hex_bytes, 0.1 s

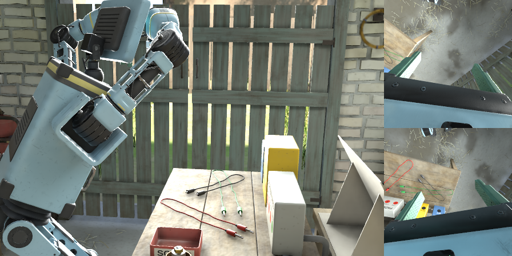R -134 172 1650, 1 100 0, -36 0 93, 110. L -288 156 1906, 0 100 0, -40 0 92, 110. Base. Camera 588, 0 23 97, 100 -1 0

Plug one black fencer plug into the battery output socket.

7CC7B68698147C09275D1800800800800800800000803803801
